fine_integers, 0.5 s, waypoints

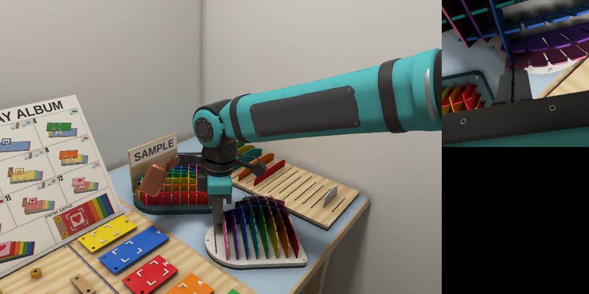R 481 425 24, 0 0 -100, -100 -4 0, 1. Base. Camera -108 450 482, 90 -4 -44, -3 -100 3
48123,42503,2396,-22664,21748,-91,106,0,0,0

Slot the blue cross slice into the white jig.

48168,42491,2350,-22661,21750,-87,1666,11,11,1
